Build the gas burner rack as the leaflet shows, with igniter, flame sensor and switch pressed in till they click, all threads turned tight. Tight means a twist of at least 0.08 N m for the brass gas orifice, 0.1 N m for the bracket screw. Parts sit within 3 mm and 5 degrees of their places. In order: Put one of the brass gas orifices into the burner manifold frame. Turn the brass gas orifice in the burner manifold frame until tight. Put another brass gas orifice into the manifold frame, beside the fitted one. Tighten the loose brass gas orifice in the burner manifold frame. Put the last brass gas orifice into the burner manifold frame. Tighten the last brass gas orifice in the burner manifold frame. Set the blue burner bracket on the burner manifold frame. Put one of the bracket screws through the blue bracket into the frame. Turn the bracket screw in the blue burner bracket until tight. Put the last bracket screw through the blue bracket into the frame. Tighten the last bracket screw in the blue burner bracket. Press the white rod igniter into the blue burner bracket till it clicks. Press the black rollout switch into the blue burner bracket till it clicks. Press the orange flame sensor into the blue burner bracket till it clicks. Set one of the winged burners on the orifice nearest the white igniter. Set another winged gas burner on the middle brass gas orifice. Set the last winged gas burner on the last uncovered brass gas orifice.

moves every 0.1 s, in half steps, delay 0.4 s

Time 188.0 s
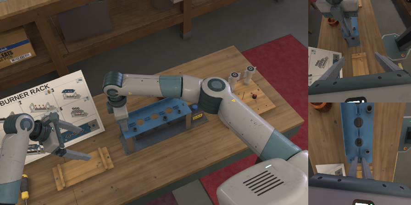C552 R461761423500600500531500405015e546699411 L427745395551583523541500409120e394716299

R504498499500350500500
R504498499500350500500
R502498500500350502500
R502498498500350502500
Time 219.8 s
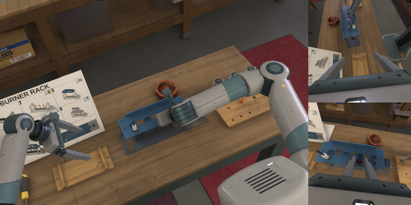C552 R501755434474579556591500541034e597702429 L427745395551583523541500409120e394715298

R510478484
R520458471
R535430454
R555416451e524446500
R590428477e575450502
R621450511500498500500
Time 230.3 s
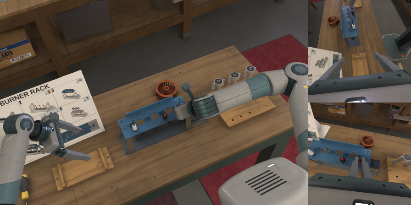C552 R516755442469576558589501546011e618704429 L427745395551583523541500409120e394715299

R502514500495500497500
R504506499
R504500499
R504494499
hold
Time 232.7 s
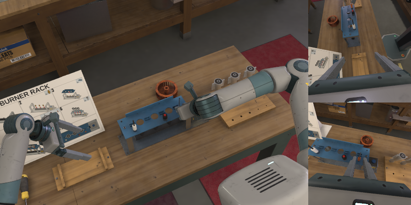C552 R520748437470576557588500547027e618700429 L427745395551583523541500409120e394714298

R632496576491442491500e682490408
R614496593493442495500e635492419
R591498611495442497500
R575498626498442498500
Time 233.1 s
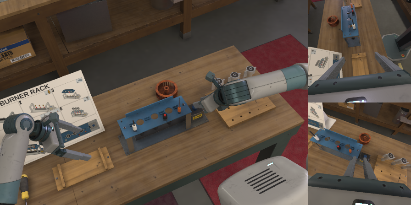C552 R539741438463581546576497565027e643694423 L427745395551583523541500409120e394714298

R562504634498444500500
R555506637500444502500
R546520622501444504500
R536544596503444506500
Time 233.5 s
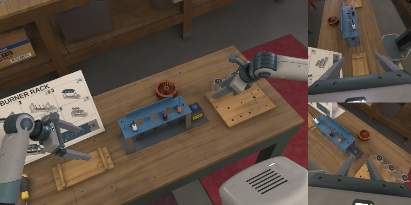C552 R557741454454584529551499586056e668693410 L427745395551583523542500409120e394714298

R522558563503452506500
R511560533503464504500
R506542511502478502500
R502524502
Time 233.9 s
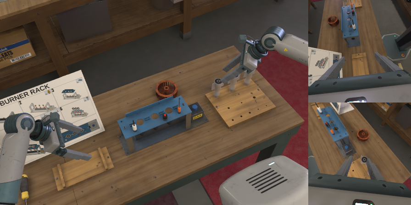C552 R566743475446583511521501598056e667696411 L427745396551583523541500409120e394714298

hold
hold
hold
hold
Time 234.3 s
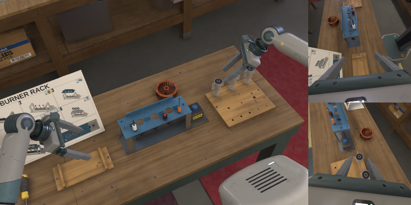C552 R568752482443582501502500600056e661702414 L427745396551583523541500409120e394714298

hold
hold
R499496496
R497496496
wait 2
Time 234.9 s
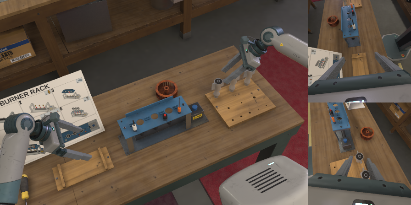C552 R568753482443582501501500600056e660702415 L427745395551583523541500409120e394714298

hold
hold
hold
hold
hold
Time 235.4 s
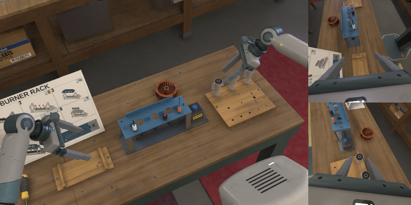C552 R568753481443582501501500600056e660702415 L427745395551583523541500409120e394714298

R491514497
R479530497
R471544499
R467546499
R471540499
R475532498
R485520496
hold
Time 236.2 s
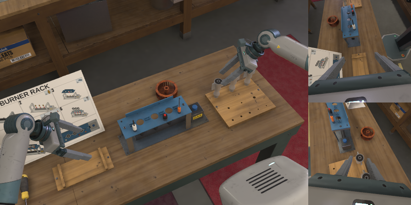C552 R565757481443582500501500600056e659704416 L427745395551583523541500409120e394714298

hold
hold
R502498498500500502460
R502498498500500502460
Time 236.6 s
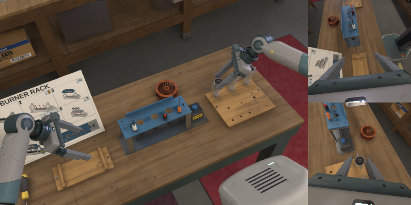C552 R561763481443582500501500600056e656707417 L427745395551583523541500409120e394714298

R502498498500500500461
R500498498500500500500
hold
hold
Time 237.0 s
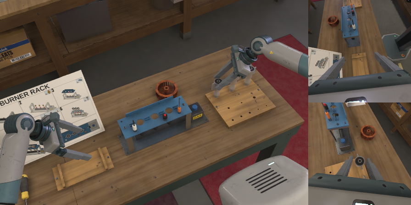C552 R561763481443582501501500600039e656707417 L427745395551583523541500409120e394714298

R500472498
R500446498
R493410493e495460505
R481388483e491448508
R456380465
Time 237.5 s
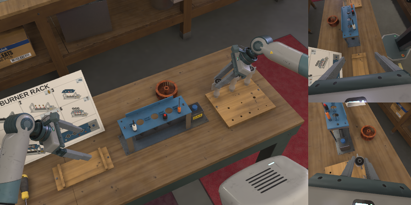C552 R561763481443582500501500600037e656707417 L427745395551583523541500409120e394714298

R431384446
R405398428
R390410419
R378426412
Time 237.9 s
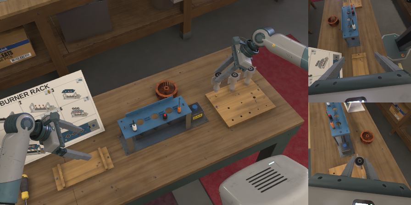C552 R559750480442582501501500600037e656702417 L427745395551583523541500409120e394714298

R373438413
R366454412e418468530
R363468415e409468529
R359480415e399472528
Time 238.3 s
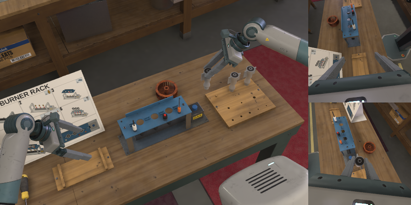C552 R544734469443582501501500600037e652694419 L427745395551583523541500409120e394714298

R359490417e393476525
R357494418
R357496418
R357496418
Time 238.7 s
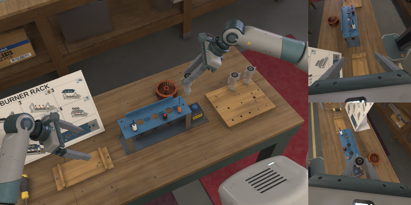C552 R521727455443582501501500600037e640688424 L427745395551583523541500409120e394714298

R362498421
R377506431
R397516442
R433526460
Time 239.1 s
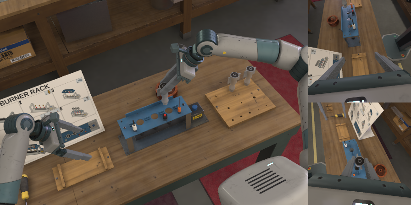C552 R498726442443582500501500600037e622684427 L427745395551583523541500409120e394714298

R464532477
R488526490
hold
hold
